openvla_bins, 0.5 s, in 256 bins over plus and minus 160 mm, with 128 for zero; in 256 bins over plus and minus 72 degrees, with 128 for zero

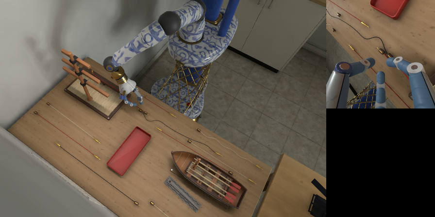R -133 -37 1223, 43 68 60, -71 -15 69, 26, tips 0 -21 146, 18 11 147, -18 11 147. Base. Camera 1152, 6 -47 -88

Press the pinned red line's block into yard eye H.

128 131 129 128 125 122 47 128 128 128 128 128 128 128 128 128 128 128 128
